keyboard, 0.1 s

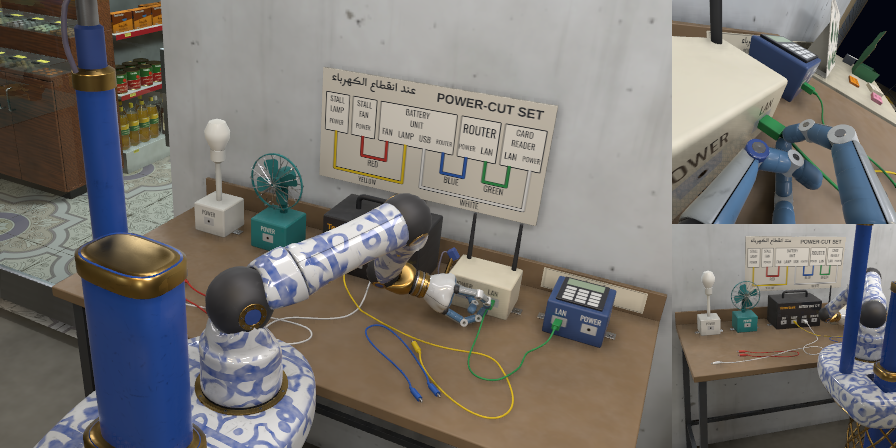R 380 853 1369, 96 28 -9, -13 13 -98, 14, tips 0 28 101, 8 3 135, -7 4 136. Base. Camera 894, 2 43 90, 100 -4 0

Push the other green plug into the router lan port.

> x14 index 0 1 0
